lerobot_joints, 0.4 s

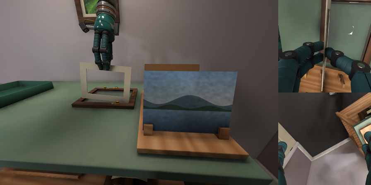R joints 5 116 59 134 -46 97 165, 264 -262 1077, 1 0 -100, 16 99 0, 126, tips 0 -75 146, 12 74 147, -12 74 147. L joints 108 82 -80 105 -66 94 68, 435 284 942, -26 -4 -96, 89 37 -25, 0, tips 0 7 145, 12 -7 146, -12 -7 146. Torso joints 414. Base. Head 25 23. Camera 184 39 980, 84 39 -39, 42 -91 0
{"right_j1.pos": 4.9, "right_j2.pos": 116.3, "right_j3.pos": 58.6, "right_j4.pos": 133.9, "right_j5.pos": -45.7, "right_j6.pos": 96.9, "right_j7.pos": 164.7, "right_grip.pos": 100, "right_thumb_x.pos": 0.0, "right_thumb_y.pos": -74.9, "right_thumb_z.pos": 145.6, "right_index_x.pos": 11.5, "right_index_y.pos": 73.6, "right_index_z.pos": 146.7, "right_middle_x.pos": -11.5, "right_middle_y.pos": 73.7, "right_middle_z.pos": 146.7, "left_j1.pos": 108.1, "left_j2.pos": 82.4, "left_j3.pos": -80.1, "left_j4.pos": 104.7, "left_j5.pos": -66.4, "left_j6.pos": 94.3, "left_j7.pos": 68.2, "left_grip.pos": 0, "left_thumb_x.pos": 0.0, "left_thumb_y.pos": 7.3, "left_thumb_z.pos": 144.9, "left_index_x.pos": 11.5, "left_index_y.pos": -7.1, "left_index_z.pos": 146.3, "left_middle_x.pos": -11.5, "left_middle_y.pos": -7.1, "left_middle_z.pos": 146.3, "t1.pos": 414.2, "forward.pos": 0.0, "left.pos": 0.0, "turn_left.pos": 0.0, "pan.pos": 24.9, "tilt.pos": 22.9}

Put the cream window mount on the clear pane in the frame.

{"right_j1.pos": 4.9, "right_j2.pos": 116.3, "right_j3.pos": 58.6, "right_j4.pos": 133.8, "right_j5.pos": -45.8, "right_j6.pos": 96.9, "right_j7.pos": 164.6, "right_grip.pos": 100, "right_thumb_x.pos": 0.0, "right_thumb_y.pos": -74.9, "right_thumb_z.pos": 145.6, "right_index_x.pos": 11.5, "right_index_y.pos": 73.6, "right_index_z.pos": 146.8, "right_middle_x.pos": -11.5, "right_middle_y.pos": 73.6, "right_middle_z.pos": 146.8, "left_j1.pos": 105.7, "left_j2.pos": 86.6, "left_j3.pos": -79.1, "left_j4.pos": 107.1, "left_j5.pos": -65.5, "left_j6.pos": 90.0, "left_j7.pos": 64.9, "left_grip.pos": 0, "left_thumb_x.pos": 0.0, "left_thumb_y.pos": 1.0, "left_thumb_z.pos": 142.5, "left_index_x.pos": 11.5, "left_index_y.pos": -1.1, "left_index_z.pos": 143.7, "left_middle_x.pos": -11.5, "left_middle_y.pos": -0.4, "left_middle_z.pos": 143.4, "t1.pos": 414.2, "forward.pos": 0.0, "left.pos": 0.0, "turn_left.pos": 0.0, "pan.pos": 24.9, "tilt.pos": 22.9}
